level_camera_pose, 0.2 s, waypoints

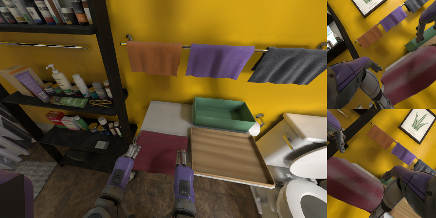R 66 493 157, 10 76 64, 12 -65 75, 96, tips 15 -12 123, 24 106 124, 7 106 125, -10 40 66. L -124 494 184, 10 77 64, -12 64 -76, 96, tips 15 13 123, 24 -102 126, 6 -106 125, -10 -40 66. Base. Head 9 45. Camera 533, 0 70 71, 100 0 0
R517623289510576564512435575096t500500500i500500500m500500500r500500500 L469624296510577564488564424096t500500500i500500500m500500500r500500500 B500500500 E500500

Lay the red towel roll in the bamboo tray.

R517622290510577563512436576096 L469622296511577563488564424096t500500501i500497499 E501500
